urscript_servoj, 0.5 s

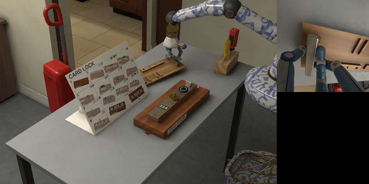R joints -23 57 -16 61 15 63 -47, 644 157 69, 0 0 -100, 59 81 0, 45, tips 0 -39 149, -19 -5 131, 26 -20 121. Torso joints 582. Base. Camera -384 1779 1151, 51 -65 -56, -79 -61 0
servoj([-0.3999, 0.9988, -0.2786, 1.0728, 0.2652, 1.0984, -0.8147])
rq_move(174)
set_thumb([0.000, -0.039, 0.149])
set_index([-0.019, -0.005, 0.131])
set_middle([0.026, -0.020, 0.121])
set_torso([0.582])
set_base([0.000, 0.000, 0.0000])

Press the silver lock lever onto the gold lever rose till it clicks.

servoj([-0.4123, 1.0014, -0.3377, 1.0059, 0.3072, 1.1801, -0.5323])
rq_move(169)
set_thumb([0.000, -0.033, 0.147])
set_index([-0.030, -0.017, 0.117])
set_middle([0.026, -0.015, 0.124])
set_base([0.000, 0.000, -0.0003])
